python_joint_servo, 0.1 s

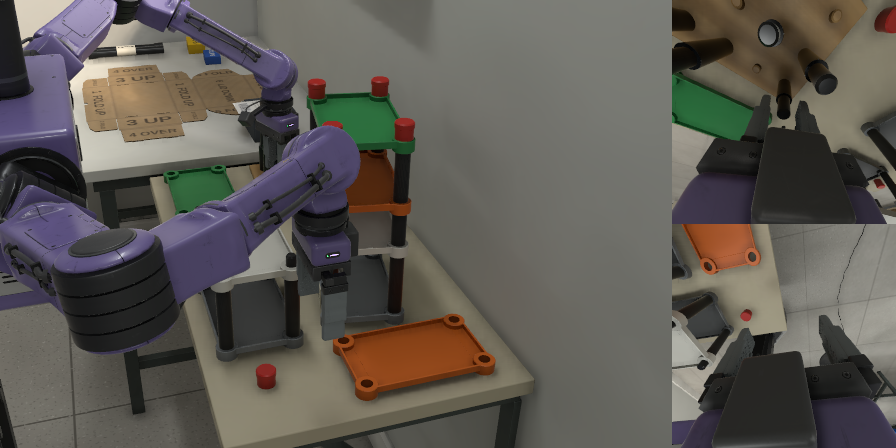R joints 143 74 43 126 70 105 -168, 401 -300 221, 0 0 -100, 0 -100 0, 94. L joints 127 50 26 89 -44 -70 57, 529 396 101, 0 0 -100, 34 -94 0, 38. Torso joints 708. Base. Camera 137 -1114 821, 29 83 -49, 95 -32 1
right.servo_j([2.504, 1.294, 0.752, 2.196, 1.226, 1.837, -2.924])
right.gripper.move(0.094)
left.servo_j([2.215, 0.877, 0.449, 1.554, -0.761, -1.216, 0.991])
left.gripper.move(0.038)
torso.move(0.708)
base.move(0.000, 0.000, 0.000)

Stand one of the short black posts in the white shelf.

left.servo_j([2.198, 0.875, 0.448, 1.551, -0.773, -1.191, 0.983])
